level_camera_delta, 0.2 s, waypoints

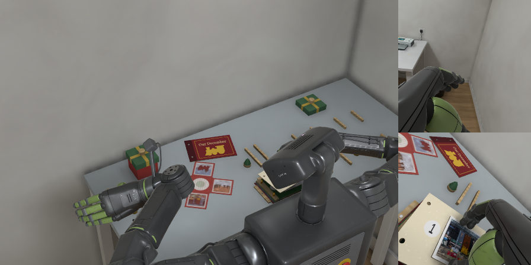R 303 1378 1445, 1 100 0, -58 0 82, 57, tips 14 11 125, 24 82 125, 7 85 125, -10 43 56, -22 42 51. L -252 1035 980, -60 62 50, 73 17 67, 96, tips 15 12 123, 21 -106 124, 4 -106 125, -13 -107 122, -28 -104 102. Base. Camera 2250, 0 64 77, 100 0 0

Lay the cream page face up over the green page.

R520507506500509500485t502522497i499489499m499488498r500500500l501500501 L500500500 B500500500
